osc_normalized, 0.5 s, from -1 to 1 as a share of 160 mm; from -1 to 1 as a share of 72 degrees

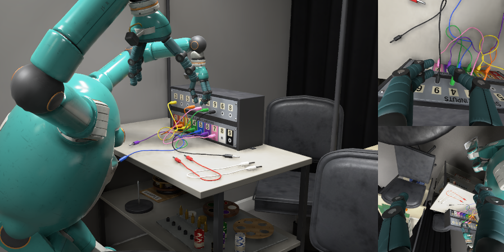R 280 -402 392, 25 25 -94, -83 55 -7, 126, tips 0 -75 146, 12 74 147, -12 74 147. L 498 352 205, 4 3 -100, -57 82 0, 26, tips 0 22 146, 12 -21 147, -12 -21 147. Base. Camera 205 -1299 490, 14 96 -23, 99 -15 0

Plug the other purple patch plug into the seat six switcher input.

[0.000, 0.000, 0.000, 0.000, 0.000, 0.000, -1.00, 0.000, 0.000, 0.000, 0.000, 0.000, 0.000, 0.000, 0.000, 0.000, 0.000, 0.000, 0.000, 0.000, 0.000, 0.000, 0.58, 0.000, 0.000, 0.000, 0.000, 0.000, 0.000, 0.000, 0.000, 0.000, -0.252, 0.136, 0.000]
